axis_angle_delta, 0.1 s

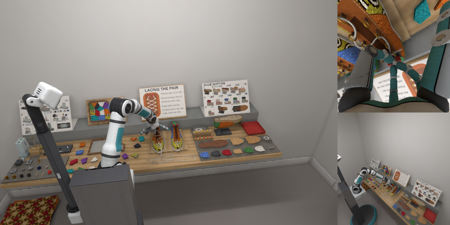R 649 -263 145, 53 -8 -84, 85 4 53, 13, tips 0 -14 132, 113 -36 129, 8 11 133, -9 12 132, -113 -37 129. Base. Camera -833 -279 1203, 85 -6 -53, -10 -99 -5

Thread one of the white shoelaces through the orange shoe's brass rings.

position: -0.1 0.3 0.2; rotation: -0.89 0.44 -0.07 6.5; gripper: 1.3; thumb: 0.0 0.0 0.0; index: -0.1 0.0 0.1; middle: 0.0 0.0 0.0; ring: 0.0 -0.1 0.0; little: -0.1 -0.1 -0.1
base: 0.0 0.0 0.0
